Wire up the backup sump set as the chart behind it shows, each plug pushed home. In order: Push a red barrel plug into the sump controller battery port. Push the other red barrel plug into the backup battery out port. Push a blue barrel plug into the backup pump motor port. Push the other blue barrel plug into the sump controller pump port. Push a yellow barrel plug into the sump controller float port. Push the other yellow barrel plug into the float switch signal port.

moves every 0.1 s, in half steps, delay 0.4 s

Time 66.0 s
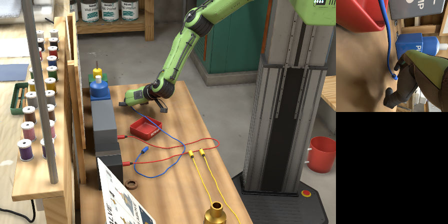C532 R466735635489568573401501483033t516514609i515581610m507544575r490540566e530645641

R530450487506494508500t500501499
R536476485503494500500
R524492489t500498500i500499500
R510498497t500503500
hold
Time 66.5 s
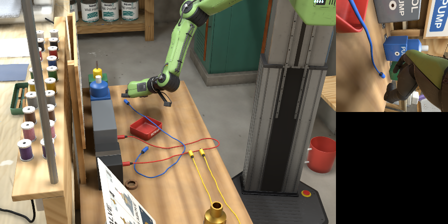C532 R469721634479563575403493478015t517525606i517568608m507544575r490540566e524634648

Rt500501500i500498500
Rt501502500i500499500 B500500501
Rt501503499i501497499m500500499 B500500511
Rt500502500i500501500 B500500528
R499500496 B500500543
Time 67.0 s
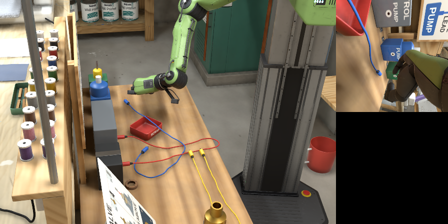C532 R473719632478563575403494476014t517526606i517566608m507544575r490540566e524633649

B500500547
Rm500500501 B500500540
B500500523
B496500508
R499500506 B486500505
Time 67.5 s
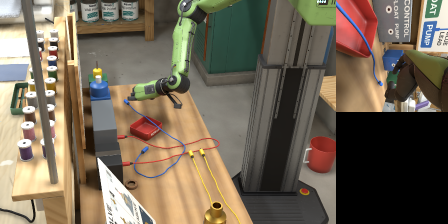C532 R474719612469563571407494465012t517528606i518566608m507544574r490540566e523634637

B473500510
B461499516
B451499521
R501498502 B443499524
B437499526
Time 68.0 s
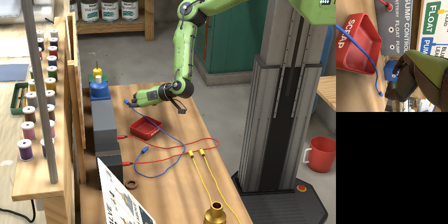C532 R474719611466562570408494461012t517528606i517566608m507544575r490540566e522634637

B434498529
B435498529
B438498526
B444499523
B452499520
